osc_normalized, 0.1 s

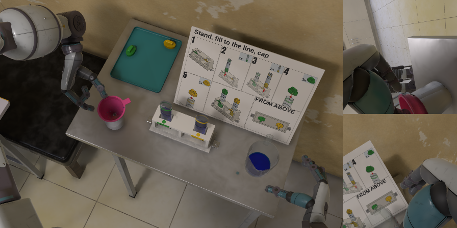R 692 -3 150, 13 86 -49, 99 -14 2, 119, tips 21 -12 152, 30 129 154, 5 128 155. L 459 598 115, 14 -84 -52, 95 -3 31, 22, tips 21 -29 153, 22 -88 155, 9 -54 93. Camera 226 3 1281, 29 30 -91, 71 -70 -1

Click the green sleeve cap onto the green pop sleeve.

[0.000, -0.001, 0.000, 0.000, 0.000, 0.000, -1.00, 0.000, 0.000, 0.000, 0.000, -0.007, 0.000, 0.000, 0.000, 0.000, 0.026, 0.013, -0.003, 0.075, -0.028, -0.077, 0.79, 0.005, 0.001, -0.006, 0.003, 0.009, -0.006, 0.000, 0.000, 0.000]
